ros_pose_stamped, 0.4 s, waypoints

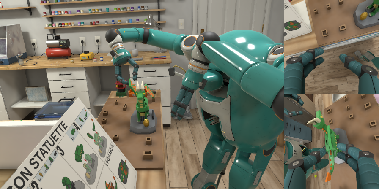R 396 -228 1076, -2 66 -75, 73 -50 -46, 24, tips 0 -21 145, 12 20 146, -12 20 146. L 372 104 1042, 35 -14 -93, -72 -67 -17, 36, tips 0 27 145, 12 -26 147, -12 -26 147. Base. Camera 776 667 1372, -41 -84 -36, -89 45 -5
right_pose: {position: {x: 0.3961, y: -0.2279, z: 1.0756}, orientation: {x: -0.857, y: -0.375, z: -0.134, w: 0.328}}
right_gripper: {position: 0.0239}
right_thumb: {thumb_x: 0.0000, thumb_y: -0.0213, thumb_z: 0.1447}
right_index: {index_x: 0.0115, index_y: 0.0197, index_z: 0.1458}
right_middle: {middle_x: -0.0115, middle_y: 0.0199, middle_z: 0.1462}
left_pose: {position: {x: 0.3719, y: 0.1041, z: 1.0422}, orientation: {x: -0.894, y: 0.405, z: -0.191, w: 0.009}}
left_gripper: {position: 0.0356}
left_thumb: {thumb_x: 0.0000, thumb_y: 0.0266, thumb_z: 0.1455}
left_index: {index_x: 0.0115, index_y: -0.0260, index_z: 0.1466}
left_middle: {middle_x: -0.0115, middle_y: -0.0262, middle_z: 0.1468}
base: {forward: 0.0000, left: 0.0000, turn_left: 0.000}

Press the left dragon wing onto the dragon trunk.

right_pose: {position: {x: 0.3947, y: -0.2494, z: 1.0912}, orientation: {x: -0.919, y: -0.276, z: -0.108, w: 0.259}}
right_gripper: {position: 0.0285}
right_thumb: {thumb_x: 0.0000, thumb_y: -0.0232, thumb_z: 0.1457}
right_index: {index_x: 0.0115, index_y: 0.0224, index_z: 0.1458}
right_middle: {middle_x: -0.0115, middle_y: 0.0226, middle_z: 0.1463}
left_pose: {position: {x: 0.3717, y: 0.1038, z: 1.0412}, orientation: {x: -0.923, y: 0.333, z: -0.191, w: -0.004}}
left_gripper: {position: 0.0359}
left_thumb: {thumb_x: 0.0000, thumb_y: 0.0269, thumb_z: 0.1455}
left_index: {index_x: 0.0115, index_y: -0.0258, index_z: 0.1466}
left_middle: {middle_x: -0.0115, middle_y: -0.0262, middle_z: 0.1467}
base: {forward: -0.0001, left: 0.0001, turn_left: 0.000}
